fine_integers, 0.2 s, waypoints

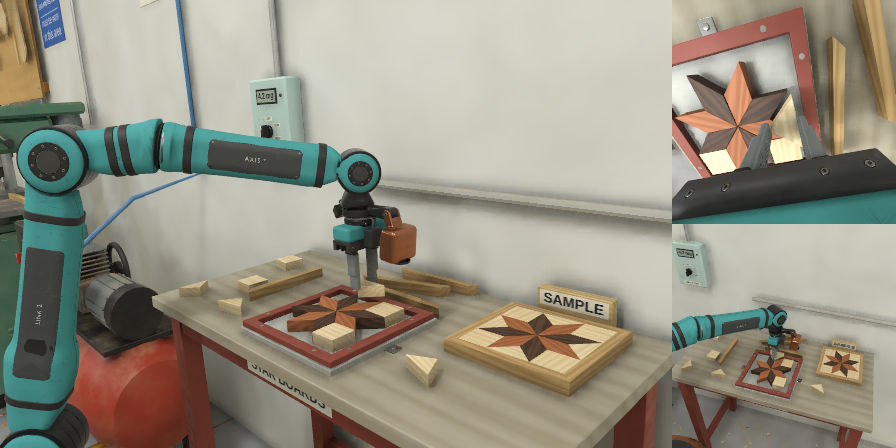R 729 -132 928, 0 0 -100, 91 42 0, 36. Camera 397 -1138 1291, 26 94 -22, 96 -28 -7
72921,-13242,92762,16944,26441,-67,3649

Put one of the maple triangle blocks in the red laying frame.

72950,-13214,92511,16938,26445,-55,2709
